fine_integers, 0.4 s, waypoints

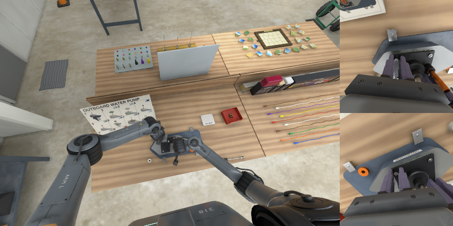R 282 -70 83, 4 4 -100, 22 97 5, 17. L 361 20 82, -3 -4 -100, -31 -95 4, 17. Base. Head -12 69. Camera 215 -11 966, 35 -7 -93, -20 -98 0
28183,-6975,8287,3413,30916,717,1719,36050,2045,8221,30612,-4888,-357,1719,0,0,0,-2020,11999

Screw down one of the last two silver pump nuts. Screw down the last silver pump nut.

28234,-6972,8150,-11087,28890,401,1719,35987,2076,8054,29591,9753,-599,1718,-8,22,-2,-2013,11999
